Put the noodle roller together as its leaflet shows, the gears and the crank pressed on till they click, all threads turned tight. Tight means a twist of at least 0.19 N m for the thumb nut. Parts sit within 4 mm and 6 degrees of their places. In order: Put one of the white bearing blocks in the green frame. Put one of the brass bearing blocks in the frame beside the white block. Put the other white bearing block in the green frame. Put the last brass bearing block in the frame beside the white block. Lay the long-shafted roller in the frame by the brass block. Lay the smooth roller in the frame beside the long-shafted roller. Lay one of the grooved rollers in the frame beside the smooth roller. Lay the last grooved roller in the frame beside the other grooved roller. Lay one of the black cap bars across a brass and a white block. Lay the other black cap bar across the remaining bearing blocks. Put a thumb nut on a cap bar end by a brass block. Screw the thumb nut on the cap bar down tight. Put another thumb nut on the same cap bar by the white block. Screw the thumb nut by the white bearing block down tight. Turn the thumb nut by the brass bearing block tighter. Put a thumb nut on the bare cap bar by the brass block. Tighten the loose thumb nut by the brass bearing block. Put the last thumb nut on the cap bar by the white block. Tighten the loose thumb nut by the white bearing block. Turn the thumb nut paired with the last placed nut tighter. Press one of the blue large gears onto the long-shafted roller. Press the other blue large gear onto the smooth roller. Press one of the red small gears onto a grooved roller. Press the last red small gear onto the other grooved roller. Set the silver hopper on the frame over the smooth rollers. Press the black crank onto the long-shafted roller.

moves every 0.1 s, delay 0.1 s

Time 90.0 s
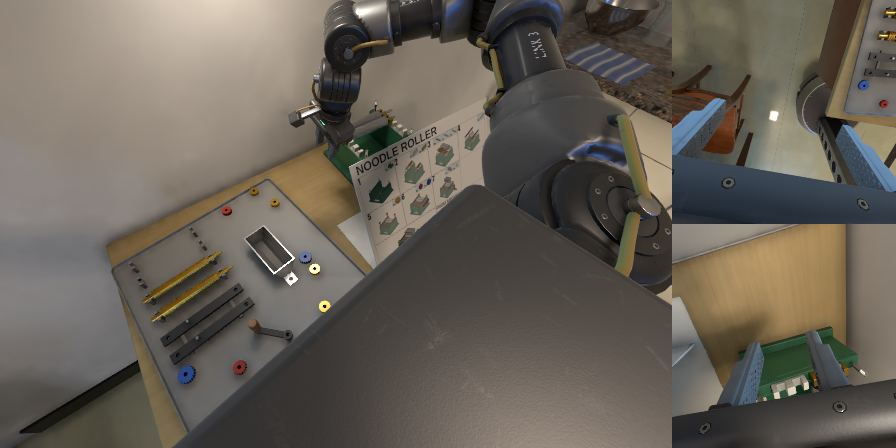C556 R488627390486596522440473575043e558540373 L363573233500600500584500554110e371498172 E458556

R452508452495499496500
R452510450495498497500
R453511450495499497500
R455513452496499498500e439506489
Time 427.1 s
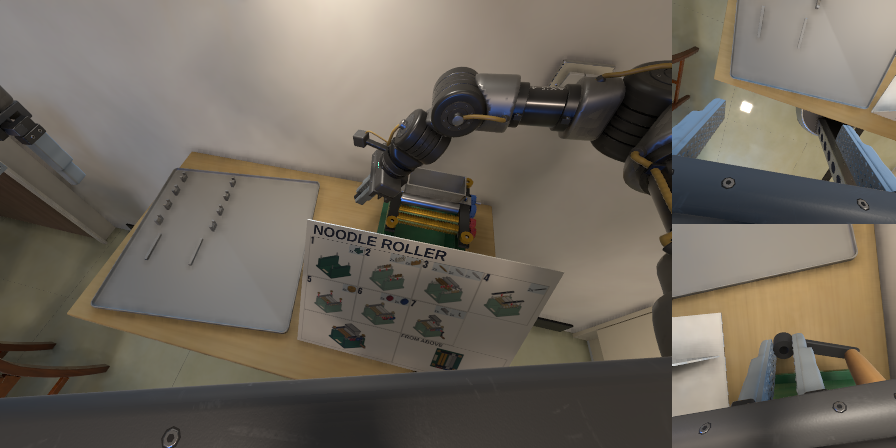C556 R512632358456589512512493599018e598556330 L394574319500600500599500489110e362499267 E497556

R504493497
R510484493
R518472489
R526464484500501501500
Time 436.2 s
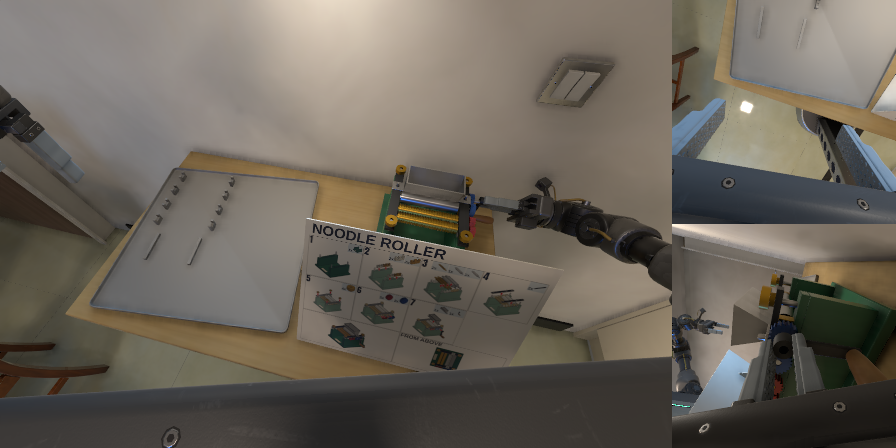C556 R589640362403500525511590541018e635595286 L394574319500600500599500489110e362498267 E497556

R498500500
L500500500
R499500500
hold
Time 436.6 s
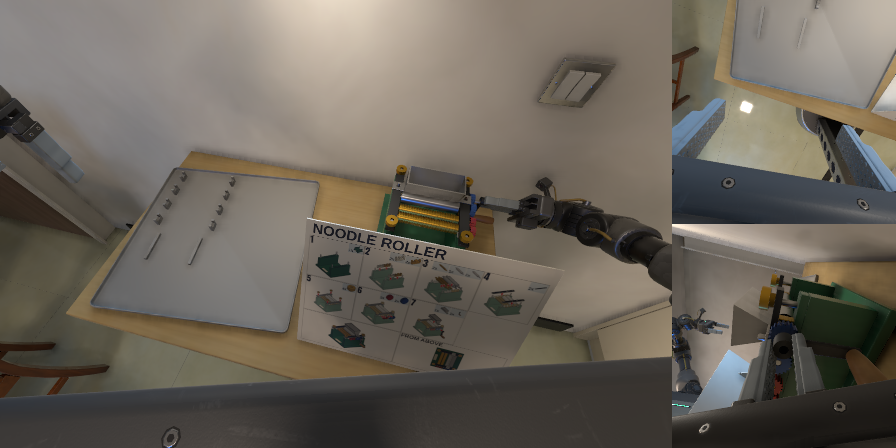C556 R589640362403500525511590541018e635595286 L394574319500600500599500489110e362498267 E497556

R501500499 L500500501
R501500498
R500500496
R498499497 L500500499
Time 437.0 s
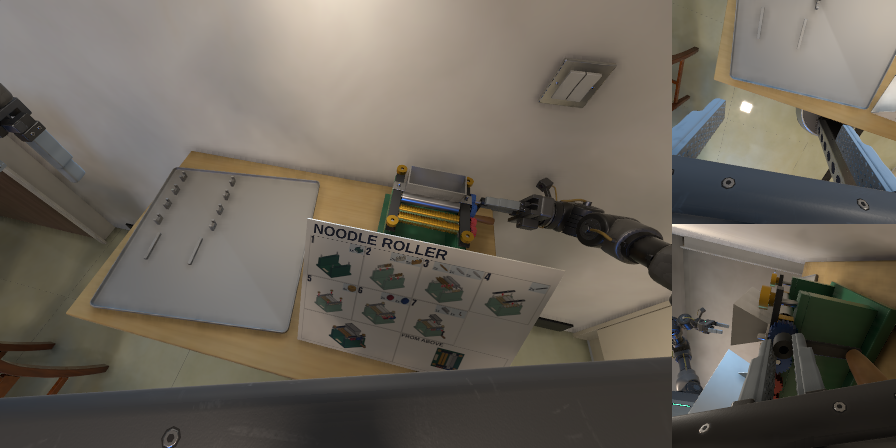C556 R590641362403500525511590541018e635595286 L394574320500600500599500489110e362498267 E497556

R498499498
R498499500
R498500500
R497500501
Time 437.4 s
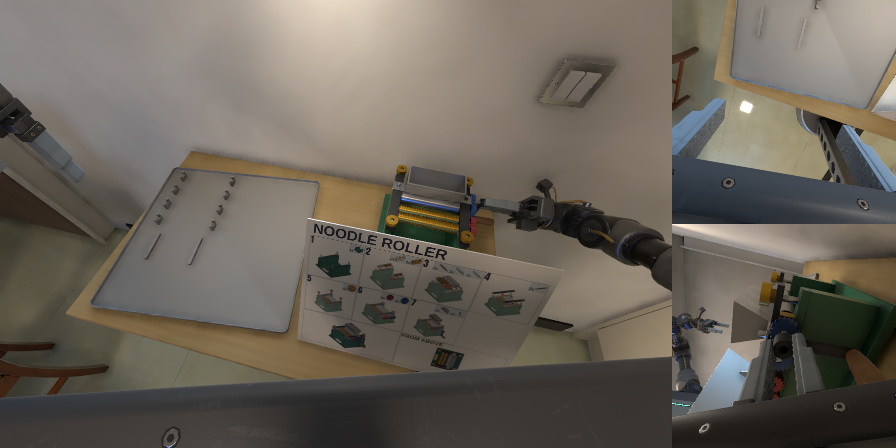C556 R589640361403500525511590541018e636594285 L394574319500600500599500489110e362498267 E497556

R495500502
R493499502
R493499501
R494499501
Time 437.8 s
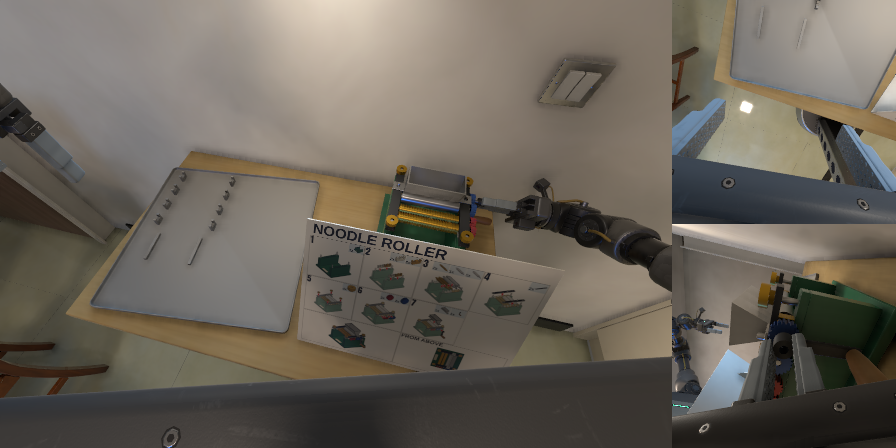C556 R588641361403500524511590541018e636595285 L394574319500600500599500489110e362498267 E497556

R495499501
R496499501
hold
hold
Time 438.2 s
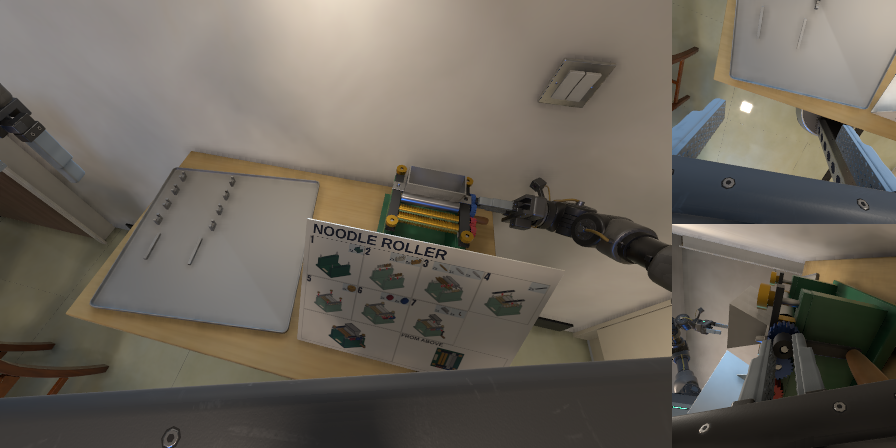C556 R586641362403501524511590541018e635595285 L394574319500600500599500489110e362498267 E497556

hold
R497499501
R496499501
R495499501
R492499502 L498500499
R491499503
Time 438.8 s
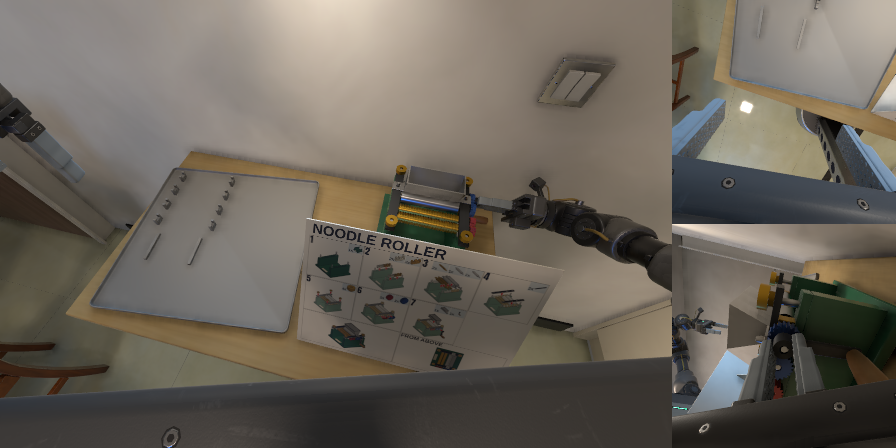C556 R585641362403501524511590541018e635595285 L394574319500600500599500489110e362498267 E497556

R489499503
R487499503500499500500
R485499503
R483499504
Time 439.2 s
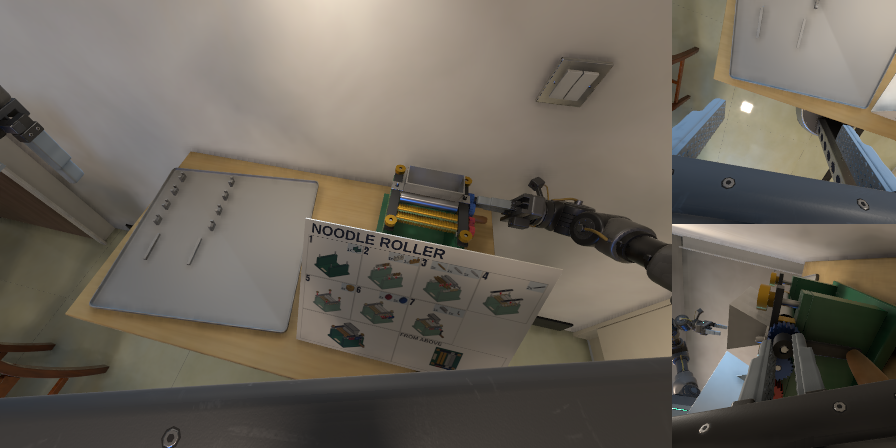C556 R584641362403501524511590541018e634595286 L394573319500600500599500489110e361498267 E497556

R482499504
R482499504 L496502501
hold
hold
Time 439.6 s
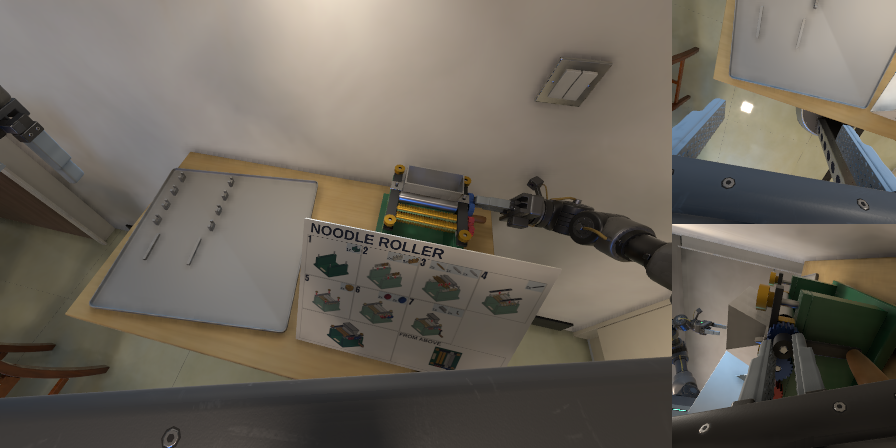C556 R584641363403501524511590541018e634594286 L394573319500600500599500489110e360498267 E497556

R486499503
R491499502
R496499500
R500499500
